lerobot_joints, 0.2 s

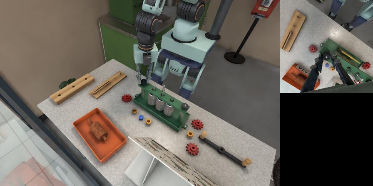R joints 8 20 5 129 -4 32 -46, 395 -22 160, 0 0 -100, -72 70 0, 28. Torso joints 437. Base. Camera 857 280 671, -55 -38 -75, -60 80 2
{"j1.pos": 7.8, "j2.pos": 19.9, "j3.pos": 5.1, "j4.pos": 128.5, "j5.pos": -3.8, "j6.pos": 31.9, "j7.pos": -45.7, "grip.pos": 20, "t1.pos": 437.3, "forward.pos": 0.0, "left.pos": 0.0, "turn_left.pos": 0.0}

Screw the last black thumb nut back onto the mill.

{"j1.pos": 1.8, "j2.pos": 20.2, "j3.pos": -1.5, "j4.pos": 128.4, "j5.pos": 1.2, "j6.pos": 31.1, "j7.pos": -20.9, "grip.pos": 16, "t1.pos": 437.1, "forward.pos": 0.1, "left.pos": 0.0, "turn_left.pos": 0.0}
